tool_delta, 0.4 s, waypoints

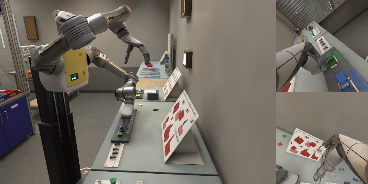R -12 141 1013, 0 100 0, 95 0 -32, 104, tips 9 -10 133, 25 112 135, 7 113 135, -11 113 131. L -93 563 1047, -1 100 -4, 12 4 99, 0, tips 17 -40 134, 17 -62 135, 7 -49 68, -12 -46 60. Base. Camera 1475, -1 30 95, 100 3 0

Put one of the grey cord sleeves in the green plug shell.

R500500500 L498501514500500498500t499492497i501506498m500500500r500500500 B500500500
